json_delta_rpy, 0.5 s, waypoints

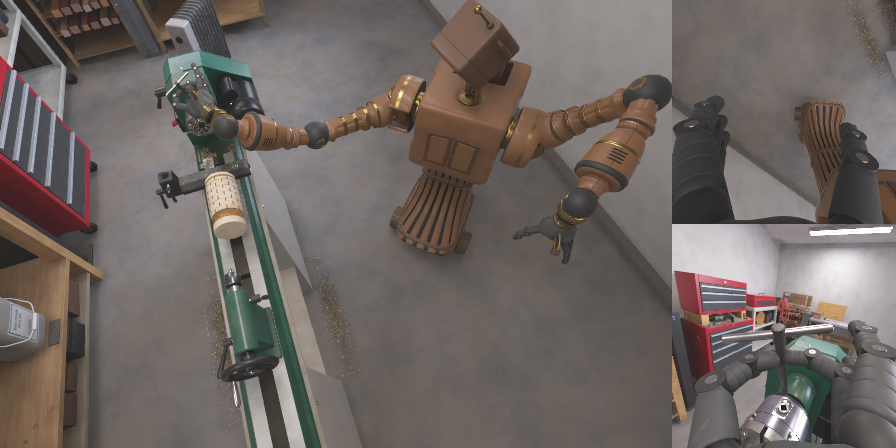R 514 -842 884, -31 -95 9, -92 32 22, 3, tips 0 -14 129, 23 78 145, 0 7 131, -23 79 145. L 434 371 617, 0 0 -100, 0 -100 0, 126, tips 0 76 145, 23 -74 147, 0 -74 147, -23 -74 147. Camera 1146 97 1682, -42 -27 -87, -45 89 -6

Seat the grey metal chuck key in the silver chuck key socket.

{"right": {"position": {"x": -1.3, "y": 6.8, "z": -16.7}, "rotation": {"roll": -0.5, "pitch": 0.5, "yaw": 0.1}, "grip": 0.00, "thumb": {"thumb_x": 0.0, "thumb_y": 9.1, "thumb_z": -6.2}, "index": {"index_x": 0.0, "index_y": 0.4, "index_z": -0.2}, "middle": {"middle_x": 0.0, "middle_y": -15.3, "middle_z": -10.3}, "ring": {"ring_x": 0.0, "ring_y": -0.2, "ring_z": 0.1}}, "left": {"position": {"x": 0.0, "y": 0.9, "z": -0.3}}}
